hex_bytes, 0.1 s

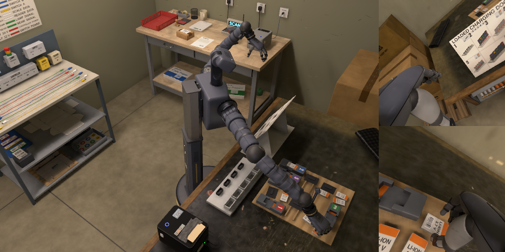R 601 1475 864, 10 99 10, 71 0 -70, 26, tips 15 18 124, 15 75 125, 7 43 74, -10 40 66, -21 40 59. L 416 1107 1953, 0 100 0, -82 0 57, 96, tips 15 12 123, 21 -106 124, 4 -106 125, -13 -107 122, -28 -104 102. Base. Camera 2362, -3 66 75, 100 4 0

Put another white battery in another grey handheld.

7F57F5823800800800CD780080D8008007F3800800800800800800800800800800800800800800800800000800800800800800800800800800800800800800800800800800800
